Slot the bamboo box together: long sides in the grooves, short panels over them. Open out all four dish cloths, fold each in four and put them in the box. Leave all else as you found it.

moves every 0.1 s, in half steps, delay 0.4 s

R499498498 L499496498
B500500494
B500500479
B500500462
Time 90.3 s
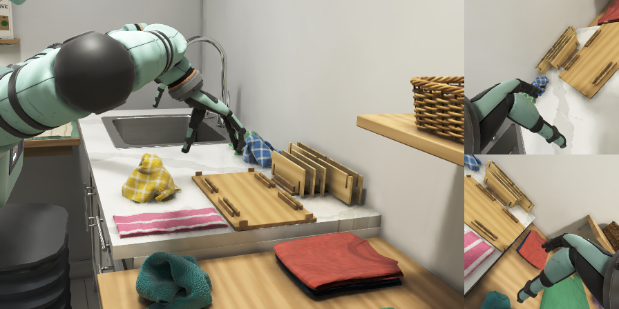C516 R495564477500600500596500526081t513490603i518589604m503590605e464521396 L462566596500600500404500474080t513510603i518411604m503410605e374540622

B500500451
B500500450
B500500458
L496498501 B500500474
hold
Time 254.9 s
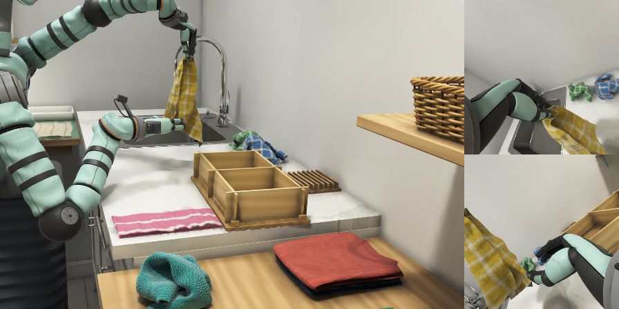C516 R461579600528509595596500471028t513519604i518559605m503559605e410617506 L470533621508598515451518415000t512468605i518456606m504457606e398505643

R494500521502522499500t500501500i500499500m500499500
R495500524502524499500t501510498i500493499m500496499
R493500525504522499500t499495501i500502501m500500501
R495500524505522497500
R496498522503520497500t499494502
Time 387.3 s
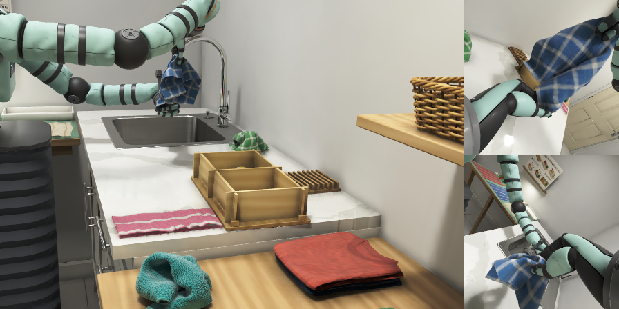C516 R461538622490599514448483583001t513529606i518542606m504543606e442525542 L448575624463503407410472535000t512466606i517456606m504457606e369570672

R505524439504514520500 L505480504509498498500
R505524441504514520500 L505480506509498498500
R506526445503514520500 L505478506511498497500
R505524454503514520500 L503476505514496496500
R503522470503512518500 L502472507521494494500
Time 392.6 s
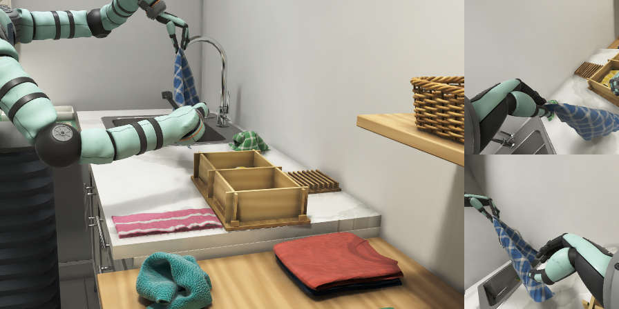C516 R472569583449518584582483554025t513521605i518558605m504558605e415571491 L462529626513599492404511475000t512466606i517456606m504458605e389513678

R500502494502510513500 L499488498507498496500
R499500498502506507500
hold
hold
L496496501
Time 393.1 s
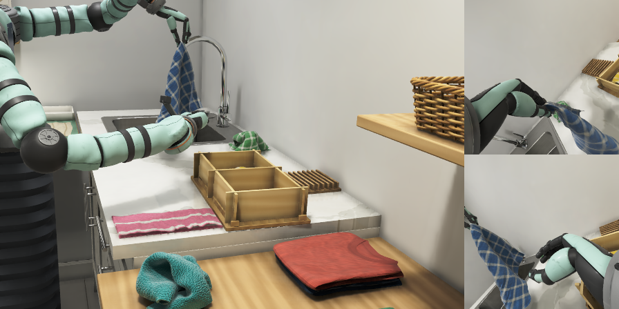C516 R474571579459505591591498541025t513521605i518558605m504558605e411571486 L463526625516599504405517474000t512466606i517456606m504458605e391509675

hold
hold
R497496503
hold
hold
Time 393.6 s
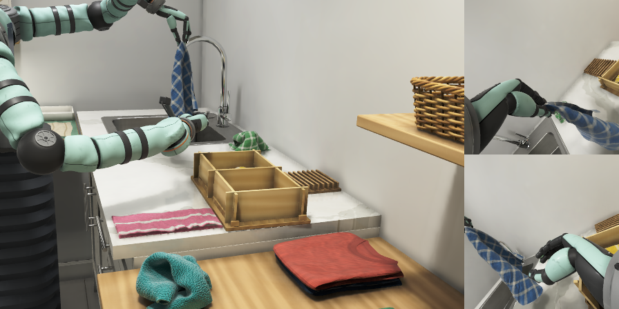C516 R474571579461503592592500539025t513521605i518558605m504558605e411571486 L463525625517598505405518474000t512466606i517456606m504458605e391509675

hold
hold
hold
hold
hold
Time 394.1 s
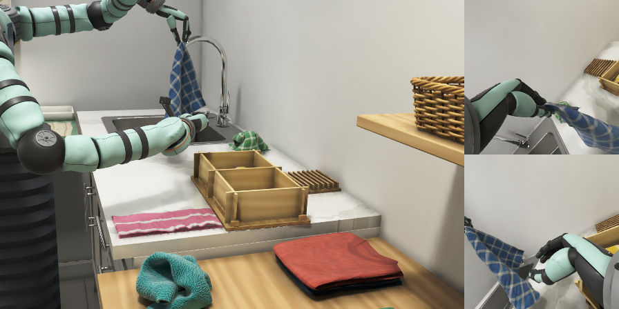C516 R474571580461503592592500539025t513521605i518558605m504558605e411571486 L463525625517598505405518474000t512466606i517456606m504458605e391509675

hold
hold
hold
hold
hold
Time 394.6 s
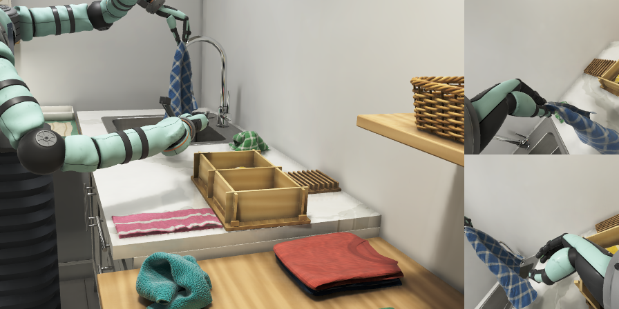C516 R474571580461503592592500539025t513521605i518558605m504558605e411571486 L463525625517598505405518474000t512466606i517456606m504458605e391509675

hold
hold
hold
hold
hold
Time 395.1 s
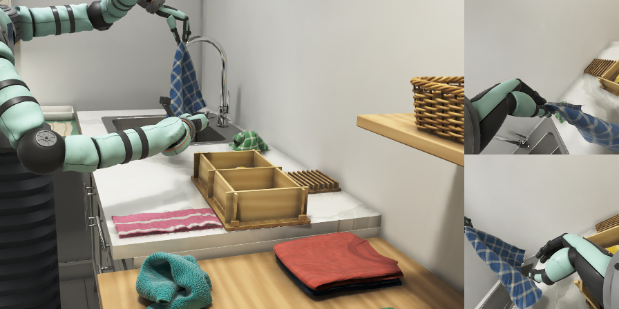C516 R474571580461503592592500539025t513521605i518558605m504558605e411571486 L463525625517598505405518474000t512466606i517456606m504458605e391509675

hold
hold
hold
hold
hold
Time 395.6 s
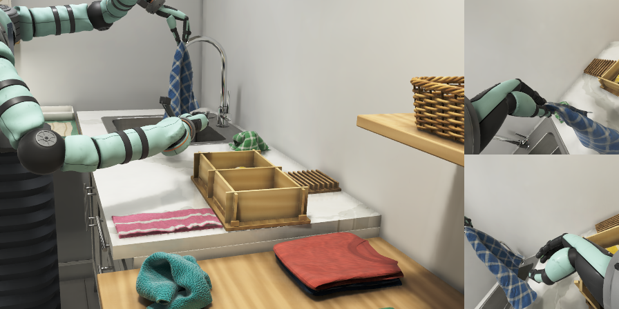C516 R474571580461503592592500539025t513521605i518558605m504558605e411571486 L463525625517598505405518474000t512466606i517456606m504458605e391509675

hold
hold
hold
hold
hold
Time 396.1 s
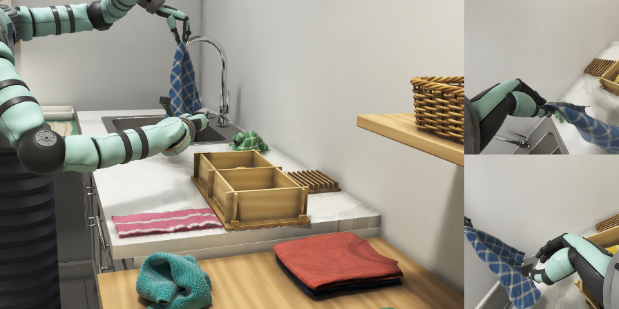C516 R474571580461503592592500539025t513521605i518558605m504558605e411571486 L463525625517598505405518474000t512466606i517456606m504458605e391509675

hold
hold
hold
hold
hold
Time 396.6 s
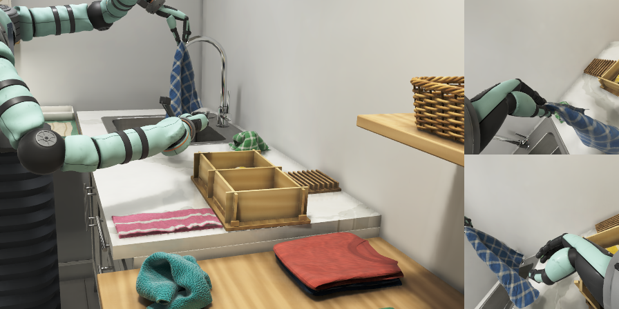C516 R474571580461503592592500539025t513521605i518558605m504558605e411571486 L463525625517598505405518474000t512466606i517456606m504458605e391509675

hold
hold
hold
hold
hold
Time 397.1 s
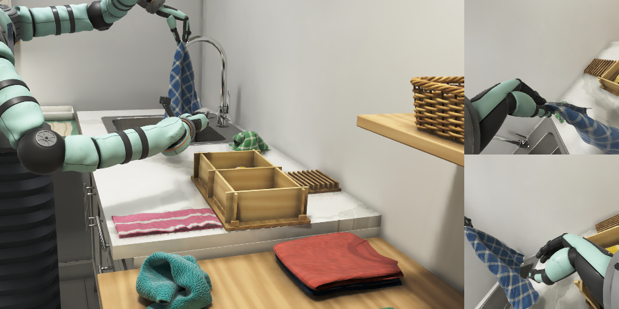C516 R474571580461503592592500539025t513521605i518558605m504558605e411571486 L463525625517598505405518474000t512466606i517456606m504458605e391509675

hold
hold
hold
hold
hold
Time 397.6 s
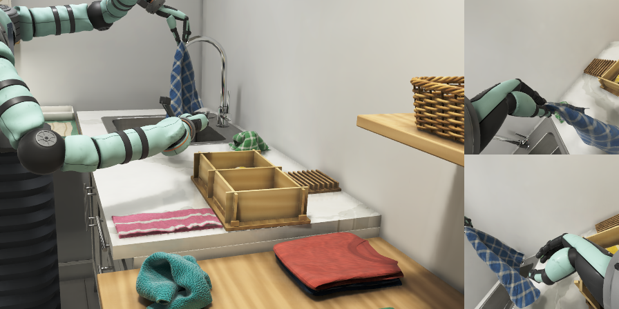C516 R474571580461503592592500539025t513521605i518558605m504558605e411571486 L463525625517598505405518474000t512466606i517456606m504458605e391509675

hold
hold
hold
hold
hold
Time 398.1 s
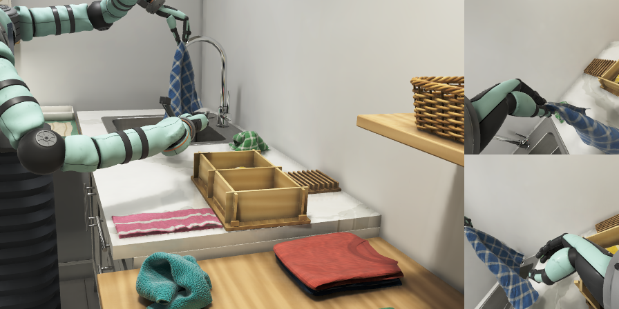C516 R474571580461503592592500539025t513521605i518558605m504558605e411571486 L463525625517598505405518474000t512466606i517456606m504458605e391509675

hold
hold
hold
hold
hold
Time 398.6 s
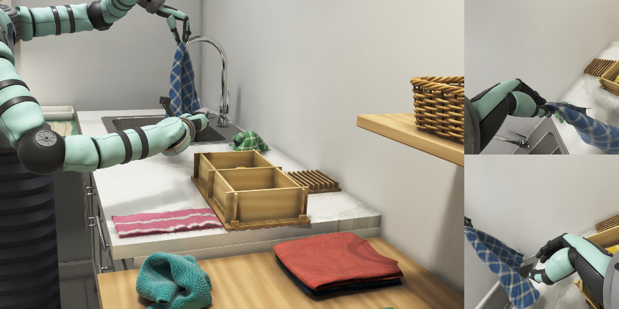C516 R474571580461503592592500539025t513521605i518558605m504558605e411571486 L463525625517598505405518474000t512466606i517456606m504458605e391509675

hold
hold
R498494508501500498500 L496498499500496500500
R502494515501502496500 L497498497500494500500
R504494522502504494500 L495496494500492500500
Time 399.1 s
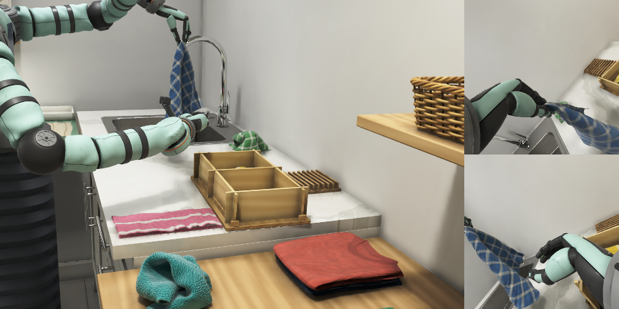C516 R474571580461503592592500539025t513521605i518558605m504558605e411571486 L463525625517598505405518474000t512466606i517456606m504458605e391509675

R507494527502504492500 L495496494500488500500
R506492529503504490500 L495496494500488500500
R506492529503504490500 L494496492500488500500
R506492529503506490500 L494498492500486500500
R508494529503506490500 L495496490500488500500
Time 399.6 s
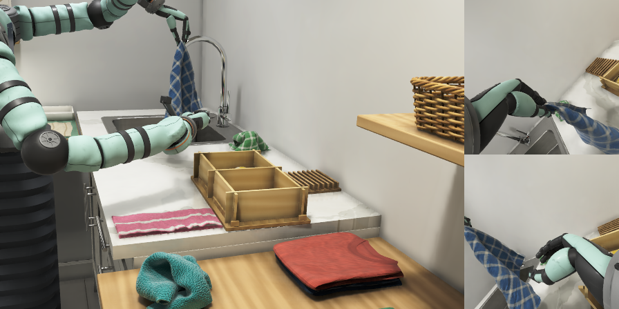C516 R475570584462503593593495538025t513521605i518558605m504558605e412573490 L463525624516598506407517468000t512466606i517456606m504458605e392507672

R508492529502504492500 L495496490500488500500
R506492529502504492500 L494496492501488498500
R506494529503506490500 L496496493501488498500
R506492529503506490500 L495496494500488500500
R506492529503504490500 L494496492500488500500
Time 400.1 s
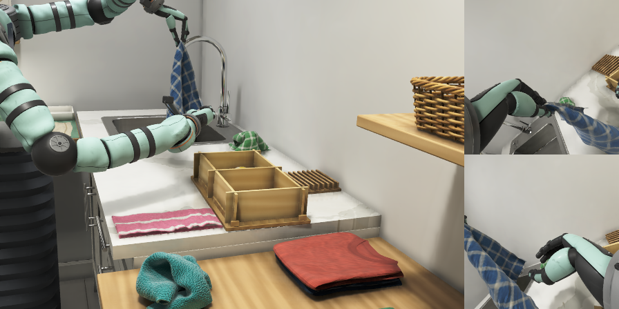C516 R478569592467504594593486534025t513521605i518558605m504558605e414576498 L463525621515599508411517457000t512466606i517456606m504458605e394503668

R506494529502504492500 L494498492500488500500
R508492529502504492500 L494496492500488500500
R506492529503504490500 L494496492500488500500
R503494524502504492500 L496496493500490500500
R501494517502504494500 L495498494500492500500
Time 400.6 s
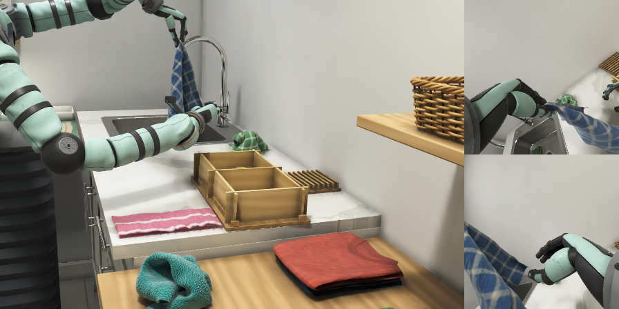C516 R481568600471504596593477529025t513521605i518558605m504558605e415578507 L462525619515598510417518447000t512466606i517456606m504458605e395499664

R500496508
hold
hold
hold
hold
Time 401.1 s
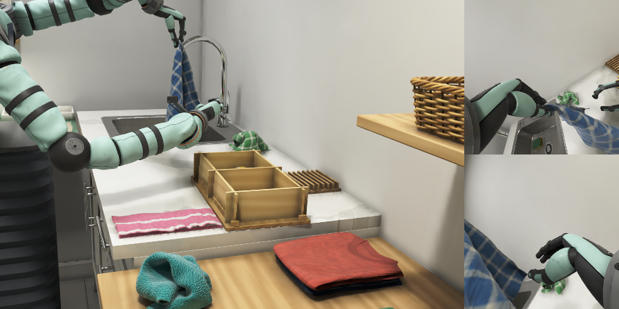C516 R483567605474504597592471526025t513521605i518558605m504558605e415579514 L462525617514598511422518440000t512466606i517456606m504458605e396496660

L497496503
hold
hold
hold
hold
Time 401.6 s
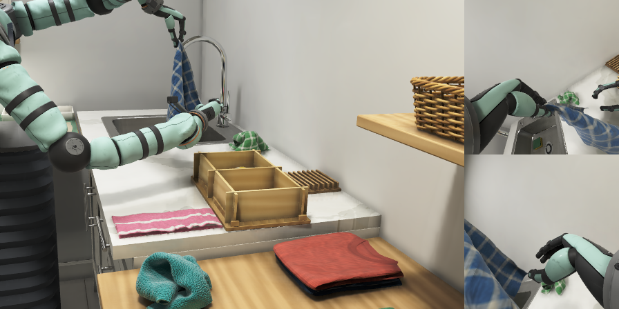C516 R483567605474504597592471526025t513521605i518558605m504558605e415579514 L462525617514598511422518440000t512466606i517456606m504458605e396496660

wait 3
R498496501
hold
R496496505
R495498511
R491498518
R489498524
R488500528
R488500528
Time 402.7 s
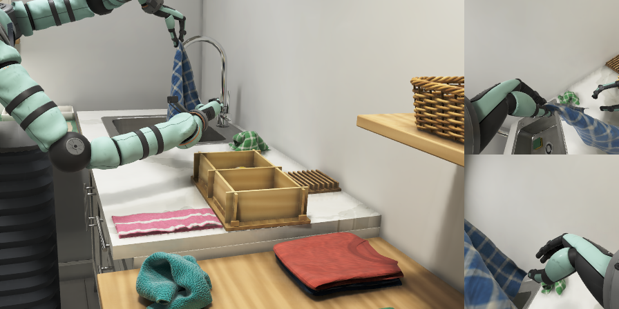C516 R483567606474504597592471526025t513521605i518558605m504558605e415579514 L462525617514598511422518440000t512466606i517456606m504458605e396496660

R491500524
R492498521 L496496501
R493496517
R494496515
R492498512
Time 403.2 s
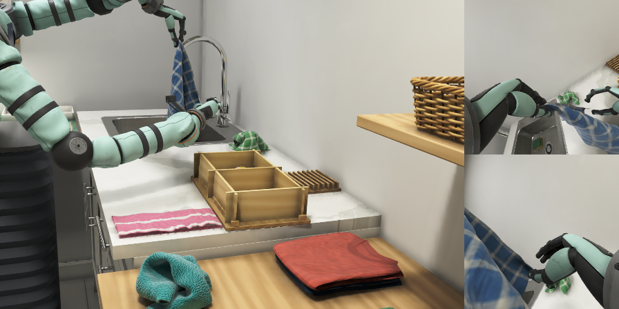C516 R481568613474504597592471526025t513521605i518558605m504558605e415580519 L462525617514598511422518440000t512466606i517456606m504458605e396496660

R493498508
R496498505
R497496503
hold
hold
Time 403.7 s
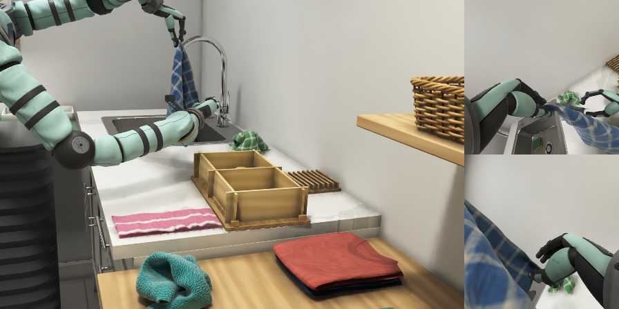C516 R480568617474504597592471526025t513521605i518558605m504558605e415580521 L462525617514598511422518440000t512466606i517456606m504458605e396496660

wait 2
Rt500505500i500498500m500496500
Rt500506500i500496500m500494500
Rt500506500i500496500
Rt500505500i500496500m500494500
Rt500505500i500496500m500494500
Rt500505500i500496500m500494500
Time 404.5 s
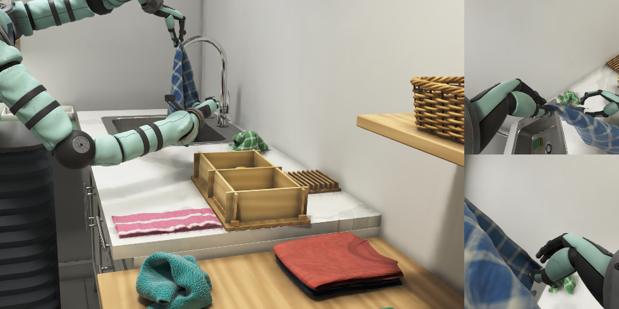C516 R480568617474504597592471526021t513523605i518557605m504556606e415580521 L462525617514598511422518440000t512466606i517456606m504458605e396496660

Rt500505500i500496500m500494500
Rt500505500i500496500m500494500
Rt500505499i500495500m500494499
Rt500506500i500495500m500494499
Ri500495500
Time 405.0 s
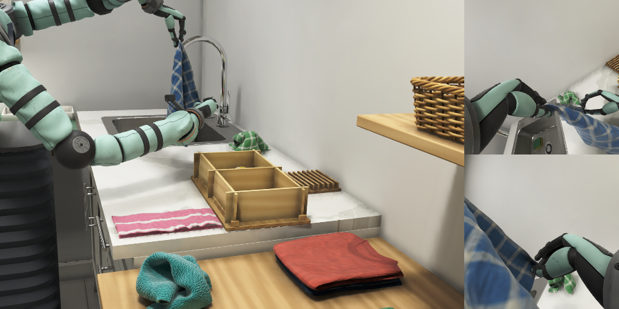C516 R480568617474504597592471526005t513531605i518551605m504547606e415580521 L462525617514598511422518440000t512466606i517456606m504458605e396496660

Rt500507499i500494499
Rt500505499i500493499m500496499
Rt500504499i500493498
Rt500506499i499496499m500497499
Rt500513496i499495498m501496497
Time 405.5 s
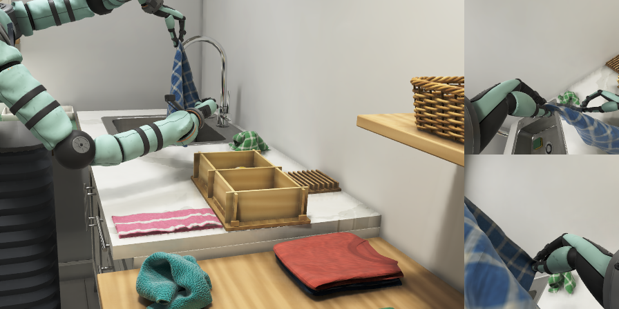C516 R480568617474504597592471526000t513534606i518546606m503541606e415580521 L462525617514598511422518440000t512466606i517456606m504458605e396496660

Rt501517495i498493497m501495497
Rt501518495i499492497
hold
hold
R497498503m500494497
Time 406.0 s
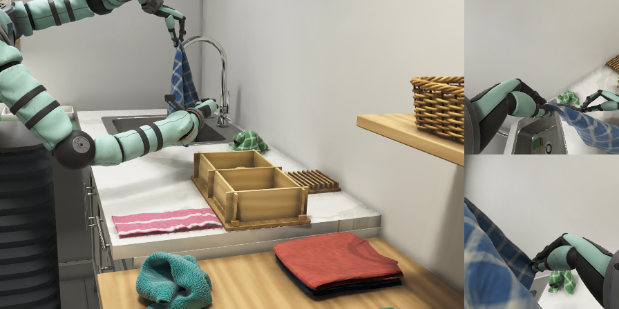C516 R480568617474504597592471526000t513534606i518544606m504540606e415580521 L462525617514598511422518440000t512466606i517456606m504458605e396496660

hold
R495496503
hold
hold
R498496501
